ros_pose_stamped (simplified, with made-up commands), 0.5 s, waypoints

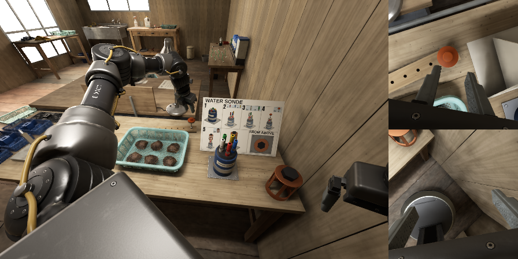R 369 -125 359, 19 -23 -95, 6 -97 25, 110. L 630 523 185, 32 1 -95, 5 -100 1, 36. Head 40 41. Camera 115 55 633, 58 49 -65, 64 -76 0
right_pose: {position: {x: 0.3691, y: -0.1248, z: 0.3593}, orientation: {x: 0.987, y: 0.044, z: 0.093, w: 0.121}}
right_gripper: {position: 0.1100}
left_pose: {position: {x: 0.6303, y: 0.5235, z: 0.1850}, orientation: {x: -0.986, y: -0.026, z: -0.163, w: 0.000}}
left_gripper: {position: 0.0365}
head: {pan: 0.700, tilt: 0.712}

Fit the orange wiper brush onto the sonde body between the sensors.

right_pose: {position: {x: 0.3692, y: -0.1253, z: 0.3592}, orientation: {x: 0.987, y: 0.043, z: 0.093, w: 0.121}}
left_pose: {position: {x: 0.6516, y: 0.5338, z: 0.1305}, orientation: {x: -0.986, y: -0.009, z: -0.165, w: 0.000}}
